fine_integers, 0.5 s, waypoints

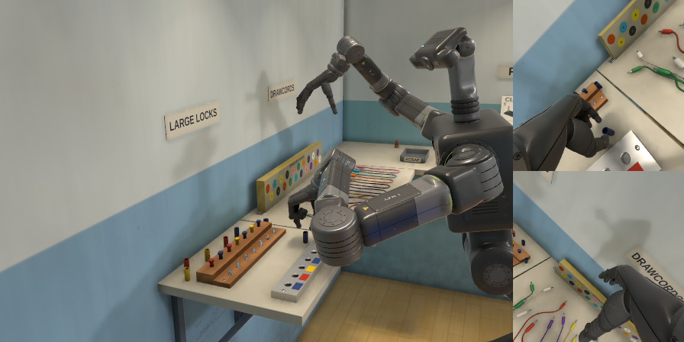R 480 -294 324, 0 0 -100, 100 0 0, 96, tips 15 -12 123, 21 106 124, 4 106 125, -13 107 122, -28 104 102. L 460 46 53, 0 1 -100, -95 32 0, 14, tips 15 -26 124, 15 -68 125, 6 -44 74, -10 -40 66, -21 -39 59. Base. Camera 224 1294 583, 28 -92 -28, -96 -28 -4
47963,-29360,32403,22211,22210,27,9600,1495,-1206,12306,2111,10565,12424,395,10633,12532,-1254,10669,12163,-2816,10436,10223,46004,4619,5311,-18316,25449,34,1442,1496,-2614,12438,1516,-6757,12534,639,-4355,7427,-993,-4049,6629,-2107,-3944,5930,0,0,0

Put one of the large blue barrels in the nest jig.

47961,-29354,32403,22207,22203,16,9600,1492,-1200,12307,2112,10562,12425,393,10631,12533,-1256,10665,12164,-2817,10434,10224,45989,4537,3403,-18047,25639,62,1432,1483,-2627,12437,1493,-6792,12537,630,-4355,7429,-999,-4052,6640,-2162,-3946,5921,-6,1,2
